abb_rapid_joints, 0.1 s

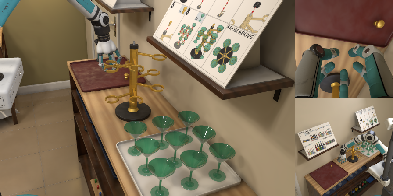R joints -37 37 95 -9 41 74, 563 344 993, 17 0 -99, 84 -51 15, 42, tips 0 -29 147, 27 -9 146, 17 23 146, -17 24 146, -28 -9 146. Torso joints 758. Base. Camera 417 -1045 1587, 21 85 -49, 97 -23 4
MoveAbsJ [-36.7,37.2,94.6,-9.0,40.5,74.2], vmax, fine, tool0;
g_MoveTo 42.2;
Set_thumb [0.0,-28.7,146.7];
Set_index [27.3,-8.7,146.4];
Set_middle [17.2,23.3,146.5];
Set_ring [-17.1,24.0,146.3];
Set_little [-27.7,-9.1,146.4];
Set_torso [758.1];
Set_base [0.0,0.0,0.0];

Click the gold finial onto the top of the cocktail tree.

MoveAbsJ [-39.1,42.4,91.0,-10.3,38.0,69.2], vmax, fine, tool0;
g_MoveTo 42.0;
Set_index [27.7,-9.0,146.5];
Set_middle [17.7,23.4,146.6];
Set_ring [-16.9,24.5,146.4];
Set_little [-28.3,-8.6,146.4];
Set_base [0.2,-0.1,0.0];
